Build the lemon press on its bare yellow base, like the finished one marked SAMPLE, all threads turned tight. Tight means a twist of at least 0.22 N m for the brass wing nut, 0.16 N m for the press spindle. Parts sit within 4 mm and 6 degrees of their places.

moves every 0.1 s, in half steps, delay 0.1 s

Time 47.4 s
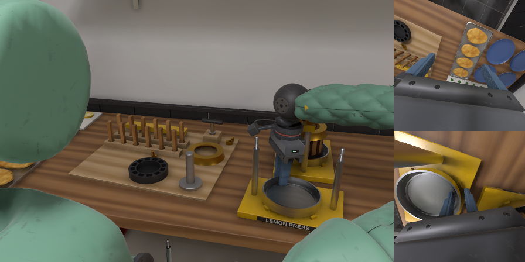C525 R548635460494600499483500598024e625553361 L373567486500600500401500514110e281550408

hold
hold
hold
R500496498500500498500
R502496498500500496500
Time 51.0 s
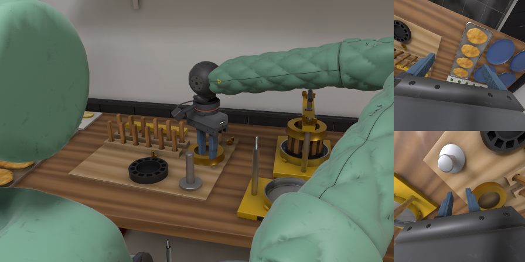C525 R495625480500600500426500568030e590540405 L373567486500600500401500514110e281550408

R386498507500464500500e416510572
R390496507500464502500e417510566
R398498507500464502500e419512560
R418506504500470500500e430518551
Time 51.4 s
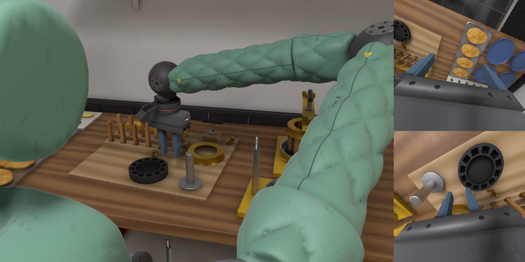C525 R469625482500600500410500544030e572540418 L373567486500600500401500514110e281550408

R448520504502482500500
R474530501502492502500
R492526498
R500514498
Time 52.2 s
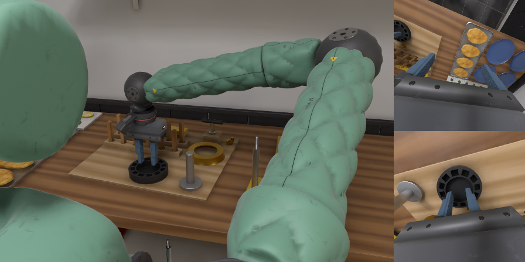C525 R459632483500600500406500533030e566544423 L373567486500600500401500514110e281550408

hold
R502496498
hold
R502496498
R504496498
hold
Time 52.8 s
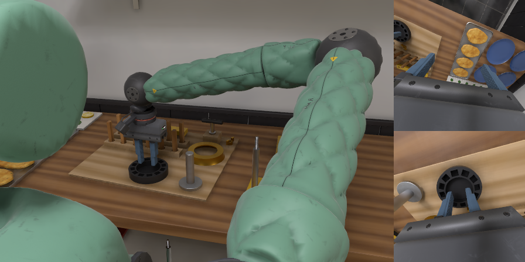C525 R459632483500600500406500533030e566544423 L373567486500600500401500514110e281550408

hold
hold
R500512498
R500528498
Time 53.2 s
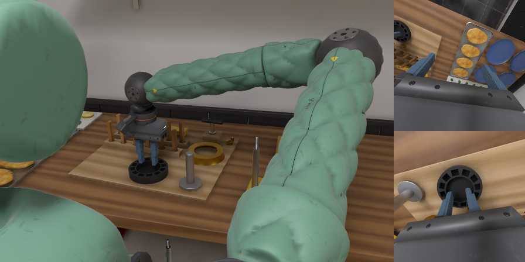C525 R459633483500600500406500533030e566545423 L373567486500600500401500514110e281550408

R502528498
R502518498
R502508498
R502500498500500500518
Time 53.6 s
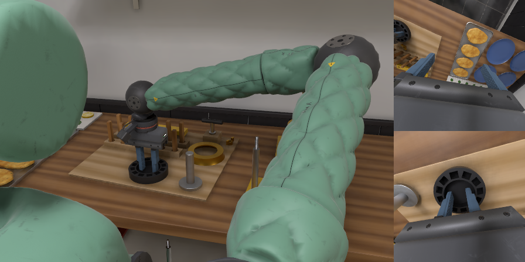C525 R459638483500600500406500533030e566548424 L373567486500600500401500514110e282550408

hold
hold
hold
hold
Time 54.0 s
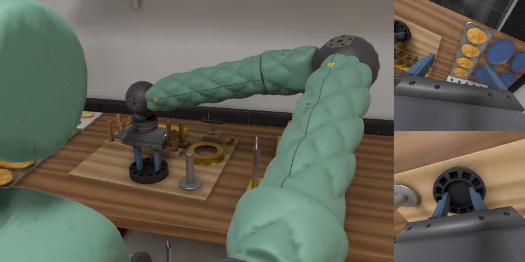C525 R459638483500600500406500533047e566548424 L373567486500600500401500514110e281550408

hold
R500472498e492490502
R500442498
R502408496
R508392494
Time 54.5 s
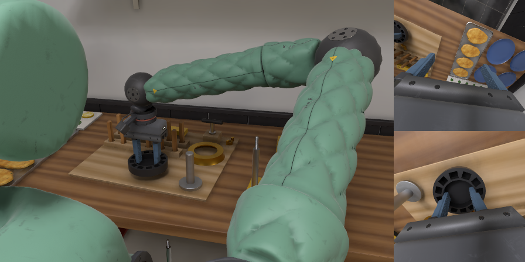C525 R459631483500600500406500533047e566544423 L373567486500600500401500514110e281550408

R526392493e513460477
R553410490e527466469
R583436488e552486460
R607462485e570504453
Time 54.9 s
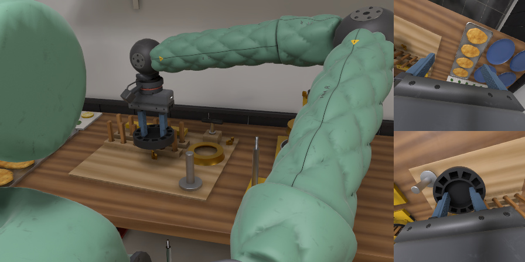C525 R467609482500600500406500533047e572534416 L373567486500600500401500514110e282550408

R619480482e575512447
R623484480e577518444
R621486480e573522443
R617486482e565518443
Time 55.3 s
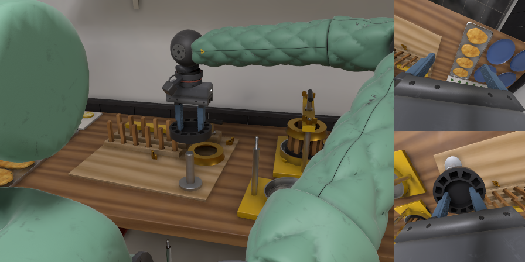C525 R496605478499600500406499533047e595536398 L373567486500600500401500514110e281550408

R619486482e561518441
R619484482e559522439
R619486480e557524439
R619486476e553524436
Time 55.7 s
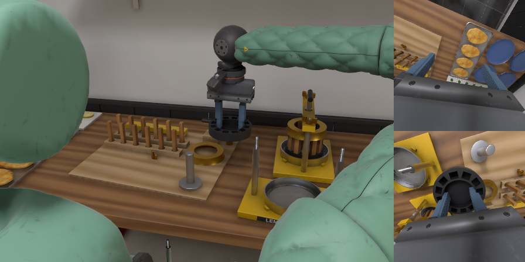C525 R519603475500600500406500533047e606539386 L373567486500600500401500514110e281550408

R612484459500502500500e551524430
R599486439e552526422
R580486416e550526416
R561490399500500498500e548528412
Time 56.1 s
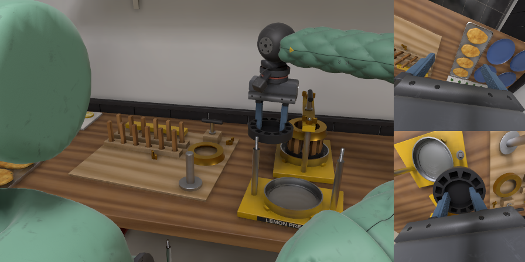C525 R544600462499600500406499534047e623545361 L373567486500600500401500514110e281550408

R543510402e540534424
R528534415e531538439
R517570443e522540463
R507594472e510536492
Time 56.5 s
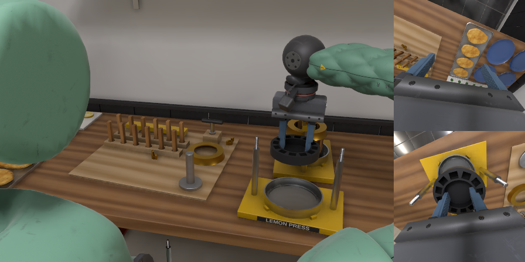C525 R552608444500600501406500534047e631554345 L373567485500600500401500514110e281550408

R500588490e504530510
R498566496e499520516
R498538496
R498516496
